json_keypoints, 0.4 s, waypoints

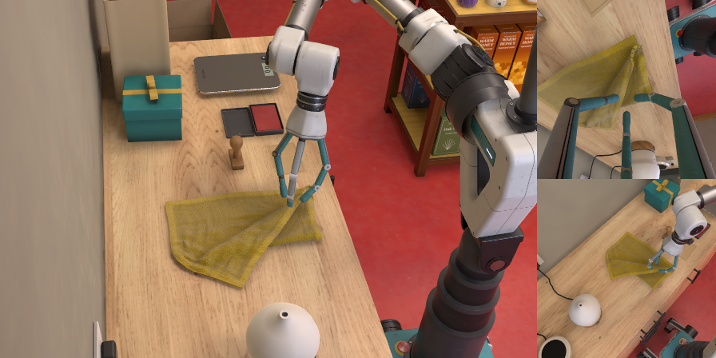R 417 -98 78, 16 30 -94, -61 78 14, 32, tips 0 -22 200, 20 12 199, -20 12 200. Camera 665 939 1135, -13 -71 -69, -99 15 4
{"arm": {"points": [396.9, -133.7, 191.0, 432.7, -118.6, 74.4, 400.8, -77.6, 81.8], "thumb": [0.0, -22.3, 199.5], "index": [19.5, 11.6, 199.1], "middle": [-19.7, 11.6, 199.8]}}

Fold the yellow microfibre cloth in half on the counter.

{"arm": {"points": [490.7, -4.2, 197.4, 515.1, -11.7, 77.2, 468.6, 13.2, 77.8], "thumb": [0.0, -22.2, 199.6], "index": [20.3, 11.7, 199.6], "middle": [-19.6, 11.6, 199.8]}}
